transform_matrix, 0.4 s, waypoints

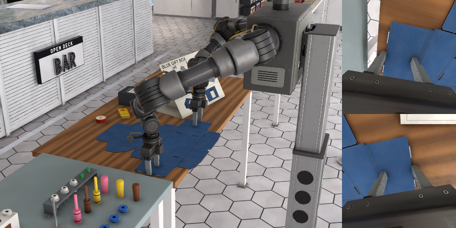R 464 -258 15, 0 8 -100, -1 -100 -8, 61. L 466 258 15, 0 -7 -100, 0 -100 7, 61. Base. Camera -248 1702 924, 37 -85 -39, -92 -40 -1
right matrix: 1.000 -0.007 0.001 0.464 -0.007 -0.997 0.078 -0.258 0.000 -0.078 -0.997 0.015; gripper: 0.061
left matrix: 1.000 -0.004 0.000 0.466 -0.004 -0.997 -0.072 0.258 0.001 0.072 -0.997 0.015; gripper: 0.061
base: 0.000 0.000 0.000

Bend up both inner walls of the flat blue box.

right matrix: 1.000 -0.007 0.002 0.463 -0.007 -0.993 0.121 -0.255 0.001 -0.121 -0.993 0.024; gripper: 0.060
left matrix: 1.000 -0.004 0.000 0.466 -0.004 -0.993 -0.121 0.255 0.000 0.121 -0.993 0.023; gripper: 0.059
